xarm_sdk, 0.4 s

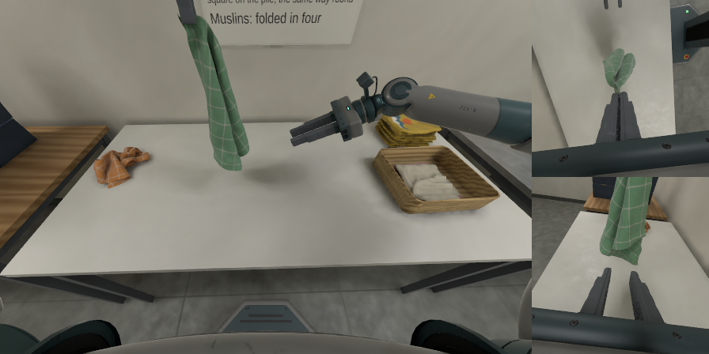R 574 -88 249, 4 88 -47, 100 -5 0, 33. L 584 142 518, -1 0 -100, -100 -1 1, 2. Base. Head 0 49. Camera 134 -1 575, 66 0 -75, 0 -100 0
right.set_servo_cartesian([573.8, -87.7, 249.3, -179.9, -62.1, 87.3])
right.set_gripper_position(216)
left.set_servo_cartesian([583.7, 142.5, 518.2, 179.7, 0.1, -89.6])
left.set_gripper_position(14)
base.move(0.0, 0.0, 0.0)
head.move(0.0, 48.7)

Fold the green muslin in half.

right.set_servo_cartesian([573.9, -87.7, 249.4, -179.9, -62.0, 87.3])
left.set_servo_cartesian([593.3, 116.5, 518.5, 180.1, 0.2, -90.1])
left.set_gripper_position(2)
base.move(0.0, 0.1, 0.0)
head.move(0.0, 48.6)
